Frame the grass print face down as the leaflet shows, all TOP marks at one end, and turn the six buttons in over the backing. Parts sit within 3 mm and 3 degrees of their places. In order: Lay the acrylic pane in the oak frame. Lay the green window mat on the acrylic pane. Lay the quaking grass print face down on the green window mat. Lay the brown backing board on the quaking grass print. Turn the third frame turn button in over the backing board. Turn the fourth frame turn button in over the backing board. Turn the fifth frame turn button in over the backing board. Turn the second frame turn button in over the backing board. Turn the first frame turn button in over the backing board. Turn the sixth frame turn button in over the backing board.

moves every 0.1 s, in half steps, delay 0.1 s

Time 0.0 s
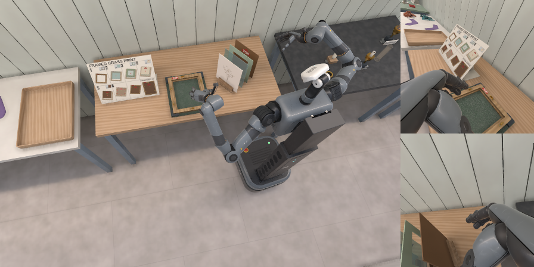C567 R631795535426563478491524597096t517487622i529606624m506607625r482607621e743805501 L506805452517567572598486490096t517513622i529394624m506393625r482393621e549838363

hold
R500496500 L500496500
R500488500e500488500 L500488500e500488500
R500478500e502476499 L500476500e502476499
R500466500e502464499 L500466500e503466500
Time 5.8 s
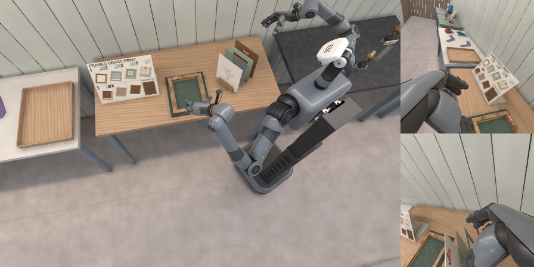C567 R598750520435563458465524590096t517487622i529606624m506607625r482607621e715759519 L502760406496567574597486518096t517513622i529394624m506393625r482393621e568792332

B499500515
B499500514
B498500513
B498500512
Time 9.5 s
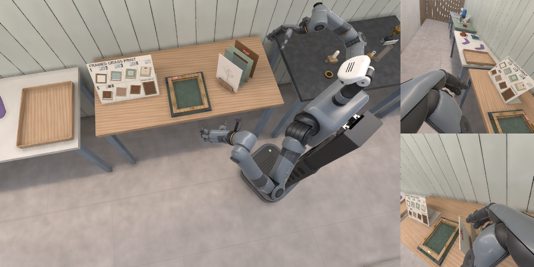C567 R607748492439563452456523587096t517487622i529606623m506607625r482607621e722759504 L521759369489566574595486527096t517513622i529394623m506393625r482393621e593792305

B499500507
B502500516
B501500529
R504496489 L506498488 B500500539
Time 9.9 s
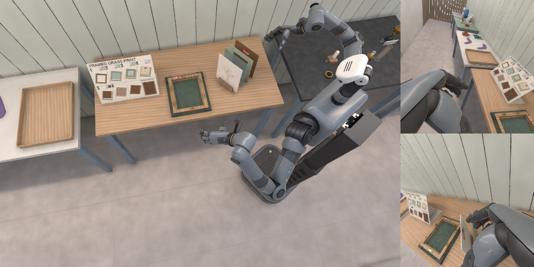C567 R601750494441563450454525585096t517487622i529606623m506607625r482607621e720759505 L519760368487567573594486530096t517513622i529394624m506393625r482393621e594792303

B500500548
B500500556
B500500563
R494502505 L496500505 B500500569
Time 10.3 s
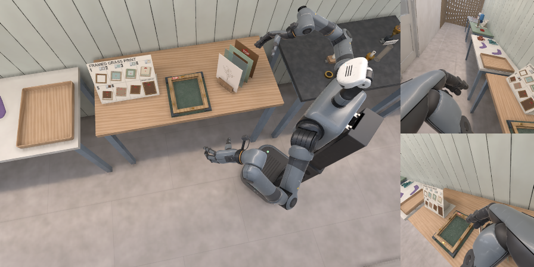C567 R587749480449563442442524578096t517487622i529606623m506607625r482607621e702759511 L525760344476567570589486544096t517513622i529394623m506393625r482393621e606792294

L500500500 B500500574
B500500578
B500500581
B500500582
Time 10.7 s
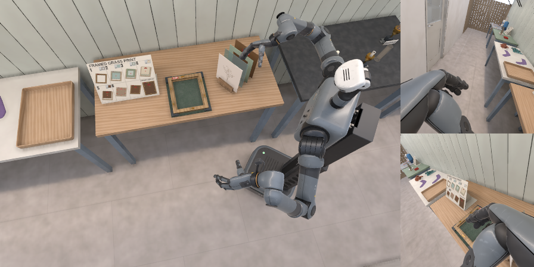C567 R567750460463563432426524563096t517487622i529606623m506607625r482607621e674759515 L537760313461567563577486562096t517513622i529394623m506393625r482393621e627792282

B500500581
B500500579
R501500502 L501498502 B500500576
B500500571
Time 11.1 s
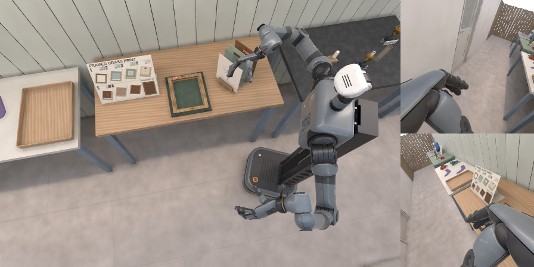C567 R550750430483563424412524541096t517487622i529606623m506607625r482607621e635759511 L560760280446567551558486580096t517513622i529394623m506393625r482393621e659792274

B500500564
B500500557
L500500503 B500500549
L498500504 B500500541
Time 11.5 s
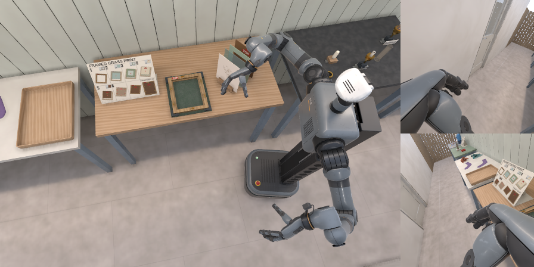C567 R545750410495563423407524526096t517487622i529606623m506607625r482607621e618759505 L579760264438567542544486589096t517513622i529394623m506393625r482393621e675792274

R501500504 B500500530
B500500520
L498498501 B500500509
R500500503 L497498502 B502500502
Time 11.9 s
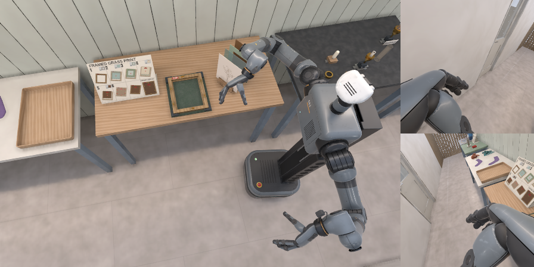C567 R543750400501563423405524518096t517487622i529606623m506607625r482607621e607759499 L589760257435567536537486592096t517513622i529394623m506393625r482393621e685792275

B506500499
B512500499
B518500500
B524500500
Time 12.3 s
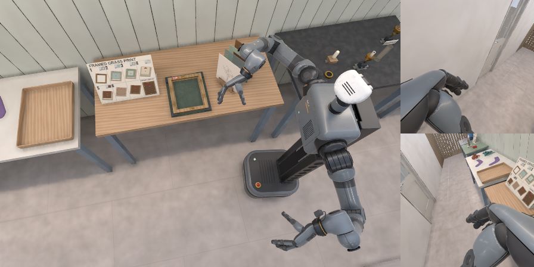C567 R539749400501563422405524518096t517487622i529606623m506607625r482607621e601759499 L584759257435567536537486592096t517513622i529394624m506393625r482393621e681792275

B529500501
B535500501
B540500501
B544500501
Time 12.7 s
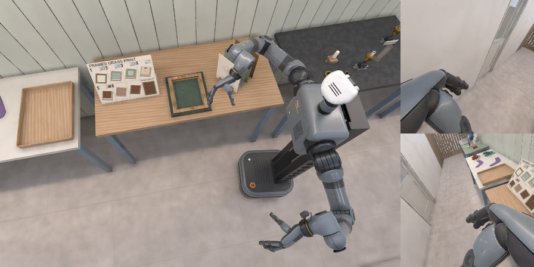C567 R524749399501563423405524518096t517487622i529606623m506607625r482607621e587759498 L570759256435567536537486592096t517513622i529394623m506393625r482393621e667792274

B549500501
B554500501
B558500501
B561500501
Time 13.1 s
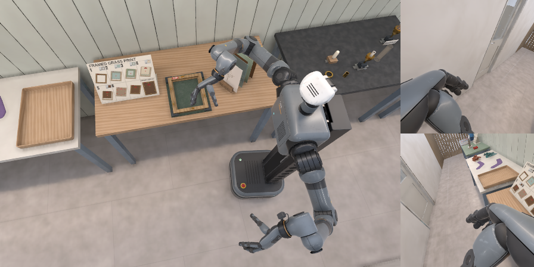C567 R505749398501563423405524518096t517487622i529606623m506607625r482607621e570759497 L551759255435567536536486592096t517513622i529394623m506393625r482393621e650792273

B564500501
B567500501
B569500501
B571500501
